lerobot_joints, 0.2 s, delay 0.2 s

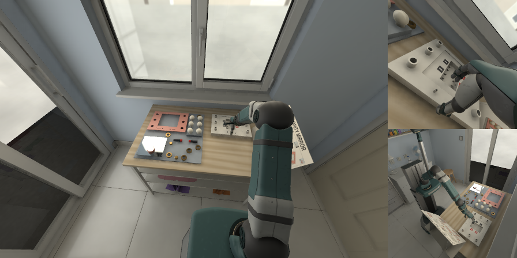R joints 2 46 93 4 0, 705 -10 827, 0 0 -100, 100 -4 0, 76, tips 15 1 124, 21 92 125, 4 92 125. Torso joints 583. Base. Head 7 47. Camera 18 183 1534, 67 8 -73, 12 -99 0
{"j1.pos": 2.3, "j2.pos": 45.8, "j3.pos": 92.9, "j4.pos": 4.2, "j5.pos": -0.1, "grip.pos": 79, "thumb_x.pos": 15.1, "thumb_y.pos": 1.3, "thumb_z.pos": 124.2, "index_x.pos": 20.7, "index_y.pos": 92.3, "index_z.pos": 125.0, "middle_x.pos": 3.8, "middle_y.pos": 92.4, "middle_z.pos": 125.2, "t1.pos": 583.0, "forward.pos": 0.0, "left.pos": 0.0, "turn_left.pos": 0.0, "pan.pos": 6.9, "tilt.pos": 47.2}

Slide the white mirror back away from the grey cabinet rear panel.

{"j1.pos": 2.6, "j2.pos": 50.5, "j3.pos": 91.2, "j4.pos": 1.0, "j5.pos": 0.1, "grip.pos": 67, "thumb_x.pos": 15.1, "thumb_y.pos": 7.3, "thumb_z.pos": 124.2, "index_x.pos": 20.7, "index_y.pos": 86.3, "index_z.pos": 125.0, "middle_x.pos": 3.8, "middle_y.pos": 87.4, "middle_z.pos": 125.2, "t1.pos": 583.0, "forward.pos": 0.0, "left.pos": 0.0, "turn_left.pos": 0.0, "pan.pos": 6.9, "tilt.pos": 47.2}
